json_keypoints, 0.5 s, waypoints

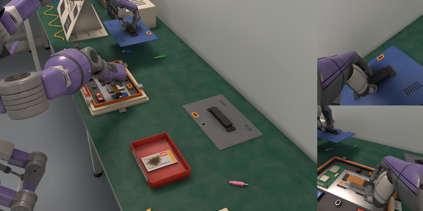R 520 59 56, -16 39 -91, 93 37 0, 4, tips 18 32 107, 18 59 108, 6 44 66, -10 41 59. L 580 394 118, 0 0 -100, -94 -34 0, 21, tips 15 -27 124, 21 -63 126, 4 -63 125, -12 -63 121. Base. Camera 647 -1016 768, 3 80 -61, 100 -5 -2
{"right": {"points": [539.1, 12.6, 164.8, 508.8, 55.0, 56.0, 531.1, 63.9, 56.0], "thumb": [17.7, 32.1, 107.2], "index": [18.4, 58.5, 108.4], "middle": [6.4, 43.7, 66.0], "ring": [-10.1, 41.1, 59.0]}, "left": {"points": [580.3, 394.1, 238.2, 560.6, 387.4, 118.2, 599.5, 401.3, 118.1], "thumb": [15.4, -26.6, 124.1], "index": [21.4, -63.0, 125.8], "middle": [4.3, -62.8, 124.9], "ring": [-11.9, -63.0, 121.3]}, "base": [0.0, 0.0, 0.000]}

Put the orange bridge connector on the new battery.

{"right": {"points": [534.7, 67.4, 141.2, 506.6, 110.9, 32.5, 525.2, 118.3, 32.5], "thumb": [17.6, 35.0, 105.4], "index": [18.5, 54.0, 106.2], "middle": [6.4, 43.8, 65.9], "ring": [-10.0, 41.1, 58.9]}, "left": {"points": [580.4, 394.2, 238.5, 567.7, 389.9, 118.5, 592.4, 398.7, 118.4], "thumb": [15.3, -41.0, 120.0], "index": [20.6, -56.7, 124.1], "middle": [4.4, -56.7, 122.6], "ring": [-11.7, -61.7, 121.0]}, "base": [-0.2, -0.1, 0.000]}
